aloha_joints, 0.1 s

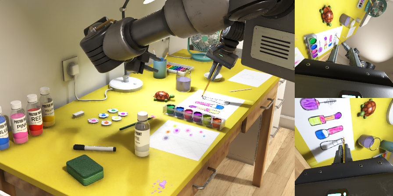R joints 82 31 -109 99 -53 -23 -142, 563 -178 104, 31 15 -94, 85 40 34, 5. L joints 59 24 -61 62 -57 22 -45, 626 54 178, 5 -88 -47, 27 -44 86, 33. Torso joints 772. Camera -398 806 591, 75 -53 -40, -57 -82 1
[1.035, 0.414, -1.059, 1.090, -0.995, 0.383, -0.780, 0.30, 1.437, 0.536, -1.894, 1.736, -0.922, -0.406, -2.472, 0.05, 0.772]

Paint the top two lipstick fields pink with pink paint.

[1.035, 0.414, -1.059, 1.091, -0.996, 0.384, -0.780, 0.30, 1.432, 0.564, -1.895, 1.706, -0.897, -0.392, -2.518, 0.00, 0.771]
